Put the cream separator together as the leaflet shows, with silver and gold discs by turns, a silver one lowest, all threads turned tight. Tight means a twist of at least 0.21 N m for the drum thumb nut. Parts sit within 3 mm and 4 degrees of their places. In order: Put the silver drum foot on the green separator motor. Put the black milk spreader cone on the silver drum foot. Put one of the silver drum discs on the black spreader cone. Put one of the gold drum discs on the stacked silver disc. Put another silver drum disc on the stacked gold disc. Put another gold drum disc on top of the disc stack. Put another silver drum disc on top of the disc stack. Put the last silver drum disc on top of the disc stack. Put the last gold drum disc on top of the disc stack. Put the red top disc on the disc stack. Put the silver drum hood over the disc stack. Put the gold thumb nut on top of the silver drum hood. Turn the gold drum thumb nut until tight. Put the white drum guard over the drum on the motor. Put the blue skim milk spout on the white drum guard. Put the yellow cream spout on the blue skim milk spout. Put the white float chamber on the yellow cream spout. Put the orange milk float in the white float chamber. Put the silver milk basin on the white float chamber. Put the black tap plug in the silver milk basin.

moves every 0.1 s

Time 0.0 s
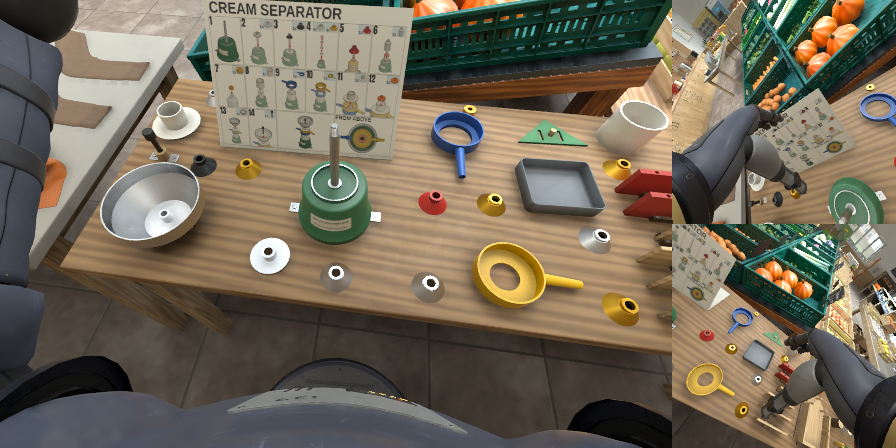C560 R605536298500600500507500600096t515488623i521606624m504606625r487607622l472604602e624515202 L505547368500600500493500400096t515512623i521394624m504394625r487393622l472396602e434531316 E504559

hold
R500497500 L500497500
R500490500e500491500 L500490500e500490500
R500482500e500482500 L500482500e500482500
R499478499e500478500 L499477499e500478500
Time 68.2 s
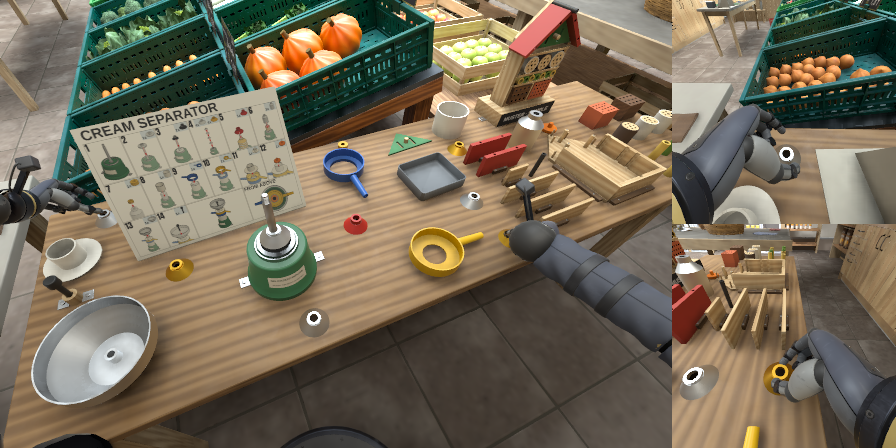C551 R608654362493582557599500512012t515526624i515564625m507544574r490540565l479539559e618599260 L351644377543582538566499425035t515488624i515419625m506456574r490460566l478461560e371578269 E506550

Rt501511497i502489497l501500497
Rm500500497r500500497
Rm500500497r500500497l501501498
Rm500500497l500500498
Rm500500497r500500497l500500498
R500499500t501510498m500500497l500500498
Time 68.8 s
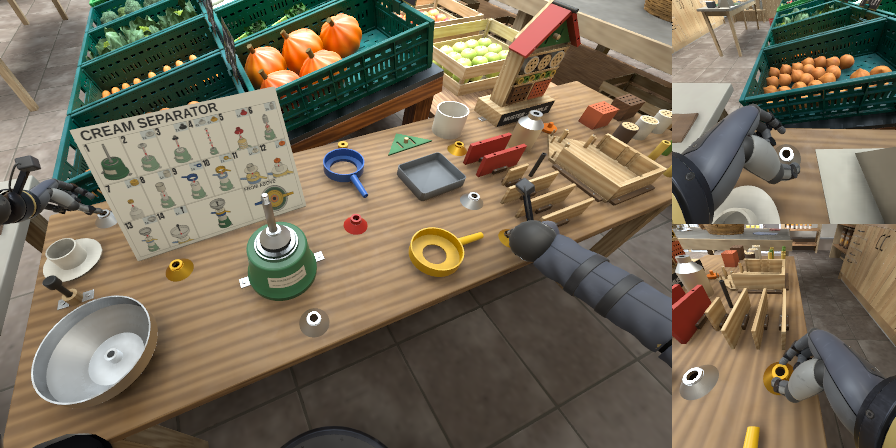C551 R608654362493582557599500512011t515527624i516563625m507544568r490540560l479540554e618599260 L351644377543582538566499425035t515488624i515419625m506456574r490460566l478461560e371578269 E506550

R500495500m500500497r500501497l500501498
R498488499e504493501
R490479498500499500500m500500497l500501498
R480471497500497500500r499501499
R470467496500494500500
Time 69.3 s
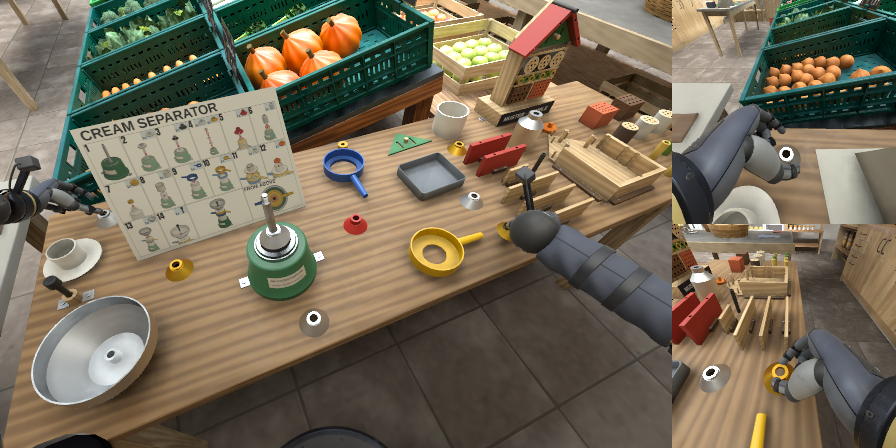C551 R602644361492582557599500515011t516527624i516563625m507544564r490541557l478541551e620596260 L351644377543582538566499425035t515488624i515419625m506456574r490460566l478461560e371578269 E506550

R462467495500490500500
R458469494500487500500m500501499r500501499l500501500e502492504
R456471494500486500500e501492506
R455473494500485500500e499494508
R454474493500484500500e497496509
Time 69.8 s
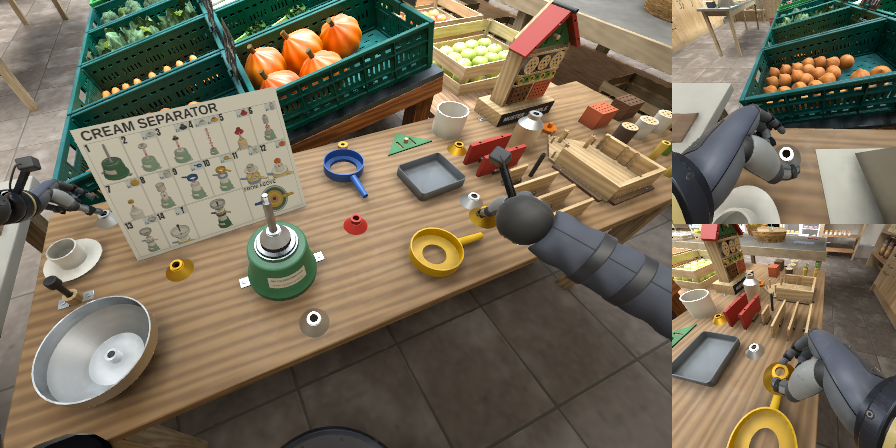C551 R578628357478582553592499538012t516527624i516563625m507545562r490542556l478542551e620593263 L351644377543582538566499425035t515488624i515419625m506456574r490460566l478461560e371578269 E506550

R453475493500484500500e496496511
R453475494500484500500
R453476494499483500500
R453477494500482501500
R453477494500483501500e490496517
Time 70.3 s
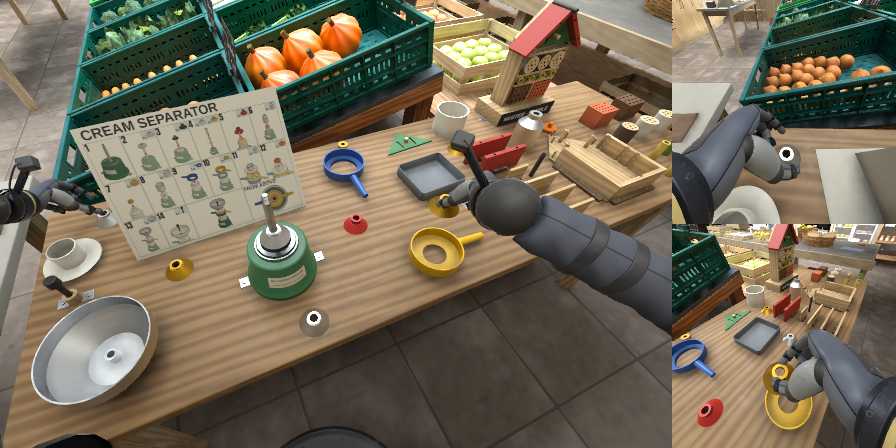C551 R552615353463582544576500565012t516527624i516563625m507545562r490542556l478542551e617591270 L351644377543582538566499425035t515488624i515419625m506456574r490460566l478461560e371578269 E506550

R452478493500483500500e488494520
R452478494500483500500
R452479494500483500500
R451479493500483500500
R451480493500484501500e479494523
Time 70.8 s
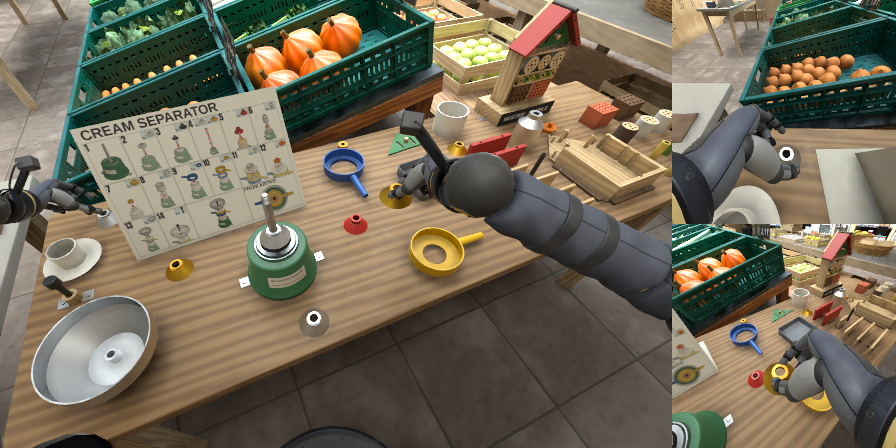C551 R525603349452582530552499585012t516527624i516563625m507545562r490542556l478542551e608589281 L351644377543582538566499425035t515488624i515419625m506456574r490460566l478461560e371578269 E506550

R451480494500485501500e477492524
R451481493500485500500e474492524
R450482493500485500500e471492523
R450482493500487500500e469493522
R450483492500489500500e465492522
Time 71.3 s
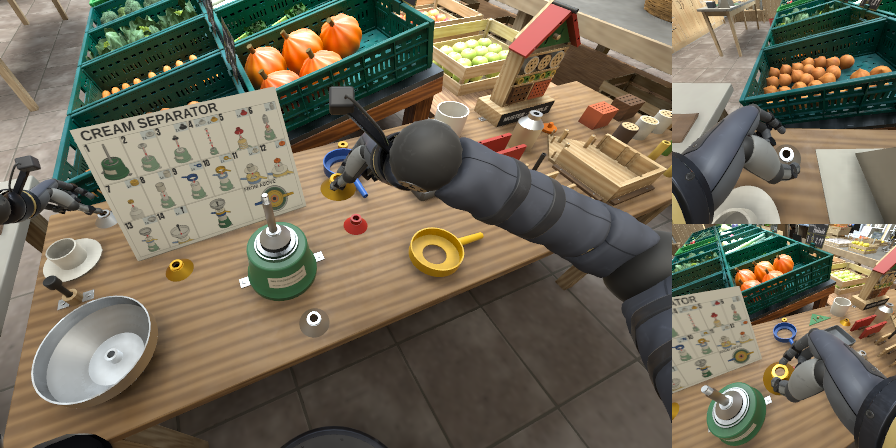C551 R498593345446582517529500596012t516527624i516563625m507545562r490542556l478542551e593585294 L351644377543582538567499425035t515488624i515419625m506456574r490460566l478461560e371578269 E506550

R449485492500492500500e461491521
R448486492500496501500e456491520
R450488492e454491517
R457494492
R468500494
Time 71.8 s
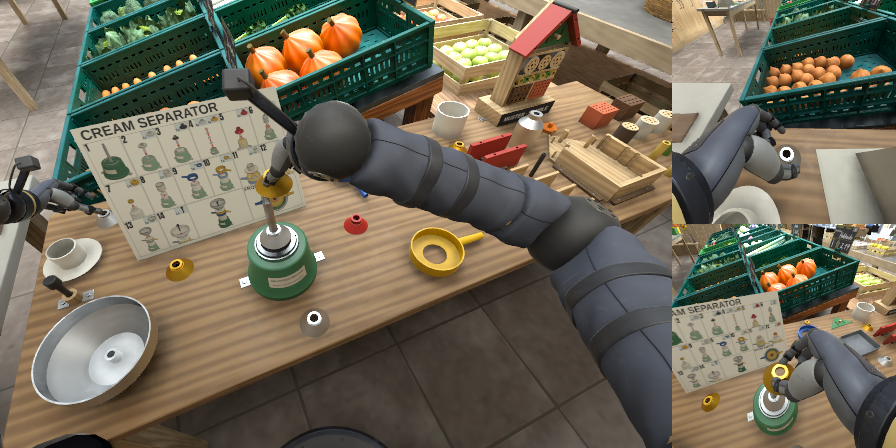C551 R473588340444582513523500597012t516527624i516563625m507545562r490542556l478542551e570580303 L351644377543582538566499425035t515488624i515419625m506456574r490460566l478461560e372578269 E506550

R483504497
R495506499
Rt502511498i501490497r500501499
hold
hold
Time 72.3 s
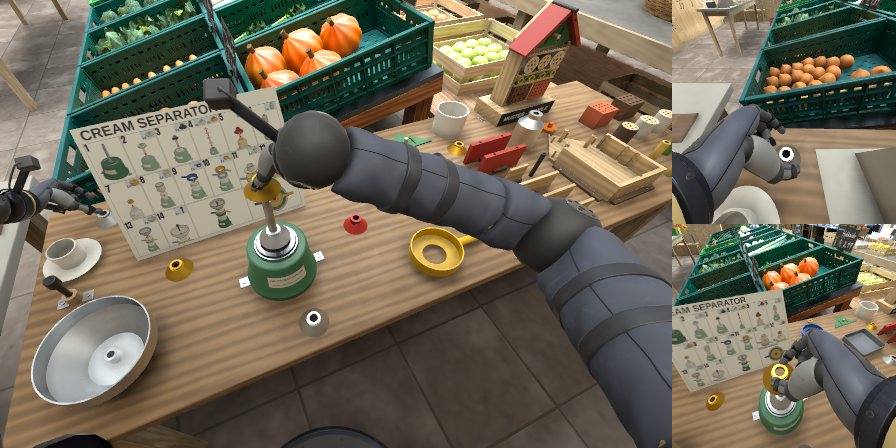C551 R470590340444582514523500597012t517527624i515563625m507545562r490543556l478542551e566581304 L351644377543582538566499425035t515488624i515419625m506456574r490460566l478461560e371578269 E506550

hold
R500504500500500499500 L499503502t500495500i500505500
R501509500 L498508503
R500517500 L499516504t500495500i500505500
R500525500 L499522503t500496500i500505500
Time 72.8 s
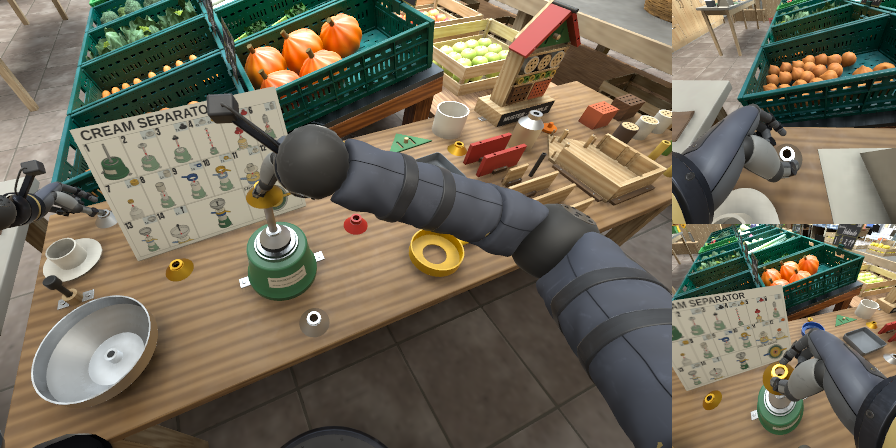C551 R470595340445582514523500597012t517527624i515563625m507545562r490543556l478542551e566583303 L350649378543582538566499425028t515483624i515424626m506456574r490460566l478461560e374581272 E506550

R500531500e506514494 L500521502t500496500i500505500
R501533500501500500500 L499514500t500496500i500505500
R501534500t499510497 L500506499t500496500i500505500
R501534499 Lt500496500i500506500
R500532499 Lt500496500i500506500
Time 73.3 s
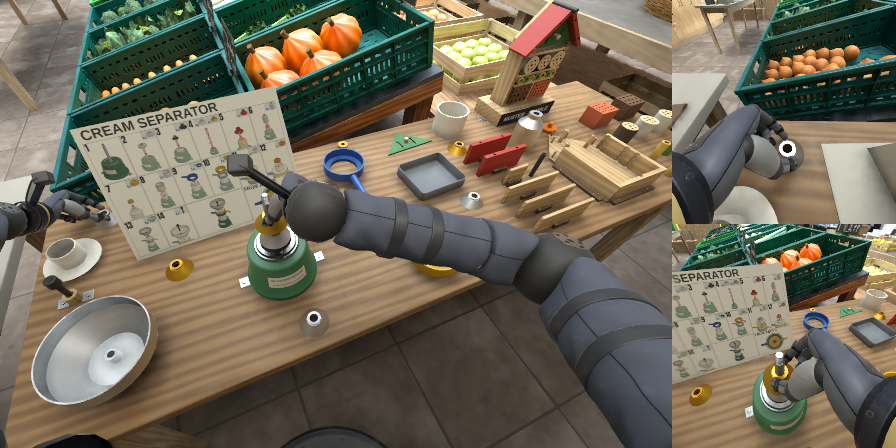C551 R470613340445582514523499597012t516527624i515563625m507545562r490543556l478542551e569592299 L350654378543582538566499425018t515477624i515432626m506456574r490460566l478461560e377586274 E506550

R500528500e503511494 L500500500t500496500i500506500
R500520500 Lt500496500i500506500
R500512500 Lt499495500i500506500
Lt500496499i500505498l500500499
R501501500 Lt500493498i501507497m500500497r500500497l501500497
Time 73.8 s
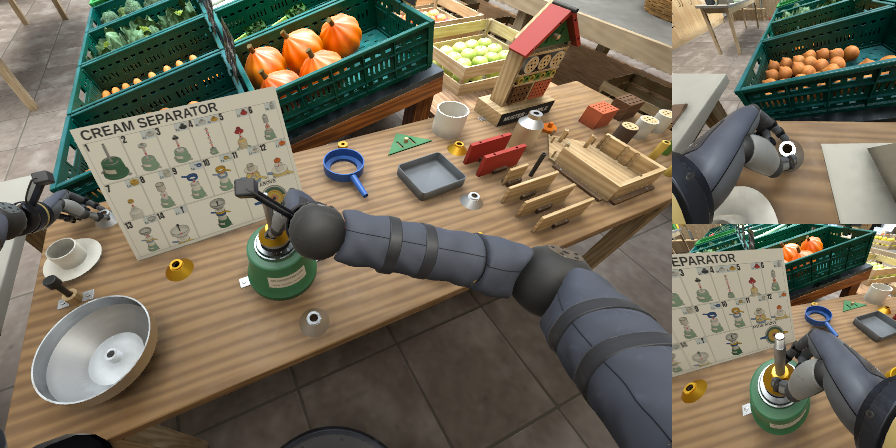C551 R470621340445582514523499597012t516527624i515563625m507545562r490543556l478542551e569596297 L350654378543582538566499425013t515475625i515437626m506456574r490460566l478461559e377586274 E506550

Lt501493498
Lt501490498i501508498m500500497r500500497l501499497
Lm500500497r500500497l501500497
Li501509498m500500497r500500497l501500498
Lm500500497r500500497l500500498
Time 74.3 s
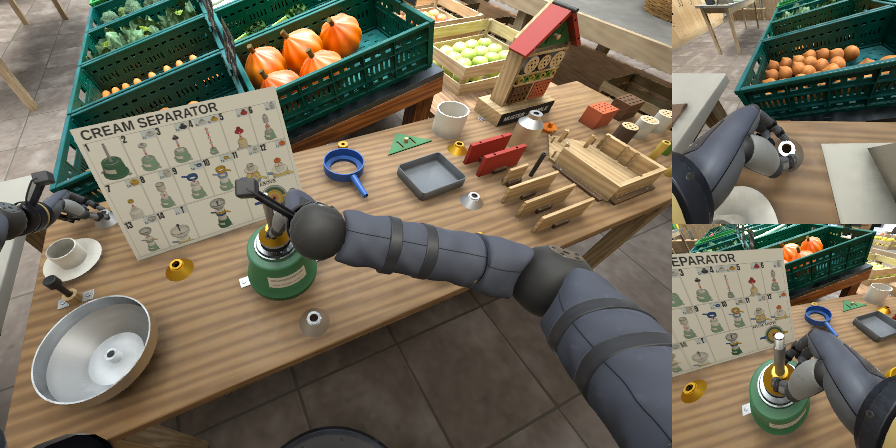C551 R470621340445582514523499597012t516527624i515563625m507545562r490543556l478542551e570596297 L350654378543582538566499425012t515474624i515437625m506456569r490460561l479461555e377586274 E506550

Lm500500497r500499497l500499498
Rt500508498i501492498 L500499501t501490498i502510498m500500497
Rt500503499i500497499 L500494501m500500497r500499498l500499498
R501499500t500499500i500501500 L501486500m500500497r500499498
R504494499t500498500i500502500 L500473498i501511497
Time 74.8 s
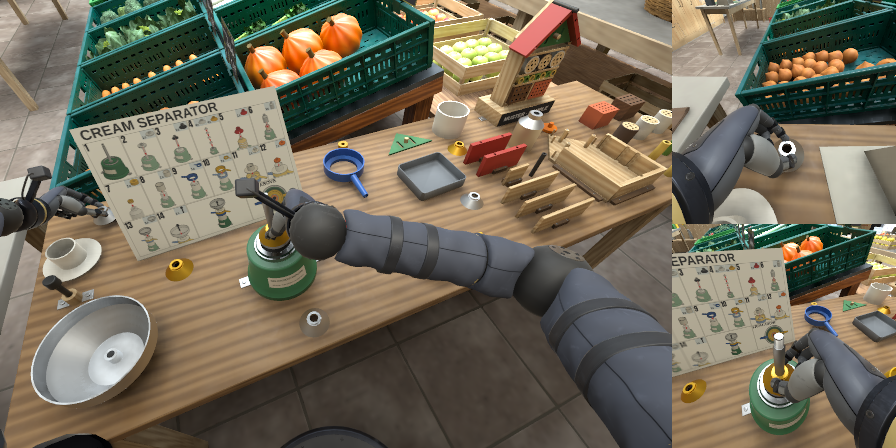C551 R470621340445582514523499597014t516526624i515564625m507545562r490543556l478542551e570596296 L350650378543582538567499425012t515473624i516437626m506456564r490459557l479460552e376584273 E506550

R509490498t500497500i500503500 L501462495t501490498m500499498r500499499l500499499
R519488501t500496500i500504500 L502453490t501489498
R529489506500502500500t500489500i500513500m500499505r500498504l501498503 L505451484500502500500t501488497i502511496r499499499l500499499
R540494512500504500500t499489500i500514500m500498507l500499503e532493494 L508453477500507500500t501487497i502513496r499499499
R548500517500506500500m500499508r500498507l500498505e537494490 L512459471500511500500
